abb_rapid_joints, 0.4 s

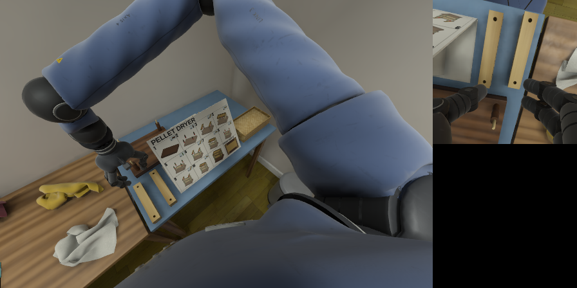R joints 108 -2 -103 118 -69 9 90, 480 204 943, 0 0 -100, -50 87 0, 55, tips 0 -39 177, 15 38 178, -15 38 178. Torso joints 674. Base. Camera 127 -26 1481, 57 -20 -80, -33 -94 0
MoveAbsJ [108.2,-2.0,-103.5,118.4,-69.2,9.2,90.0], vmax, fine, tool0;
g_MoveTo 54.7;
Set_thumb [0.0,-39.3,176.6];
Set_index [15.2,37.9,177.8];
Set_middle [-15.2,37.9,178.3];
Set_torso [673.7];
Set_base [0.0,0.0,0.0];

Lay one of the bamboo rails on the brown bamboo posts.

MoveAbsJ [106.3,-6.1,-102.1,124.4,-69.6,5.7,107.2], vmax, fine, tool0;
g_MoveTo 54.6;
Set_thumb [0.0,-39.5,176.6];
Set_index [15.2,38.1,177.8];
Set_middle [-15.2,38.0,178.3];
Set_base [-0.1,0.0,0.0];
